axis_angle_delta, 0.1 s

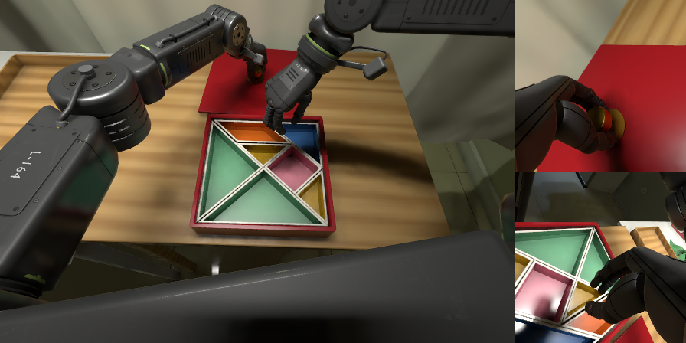R 395 -112 1034, 3 -7 -100, -34 94 -8, 17, tips 12 25 104, 20 54 106, 5 54 105, -8 34 52, -18 33 48. L 667 -95 920, -1 0 -100, -76 65 0, 21, tips 13 -21 105, 20 -55 106, 5 -56 105, -8 -34 55, -18 -33 50. Base. Head -9 62. Camera 119 -11 1390, 46 -7 -88, -16 -99 0

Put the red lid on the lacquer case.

right position: 0.3 -7.5 1.7; rotation: 0.03 0.03 -1.00 19.0; gripper: 3.7; thumb: 0.0 -1.1 0.0; index: 0.0 1.1 0.0; middle: 0.0 1.1 0.0; ring: 0.0 0.0 0.1; little: 0.0 0.0 0.0
left position: 0.0 -0.1 0.0; gripper: 1.9; thumb: 0.0 0.1 0.0; index: 0.1 0.0 0.0; middle: 0.0 0.4 0.0; ring: 0.0 0.0 -0.1; little: 0.0 0.0 -0.1
base: 0.0 0.0 0.0
head: -0.2 0.0
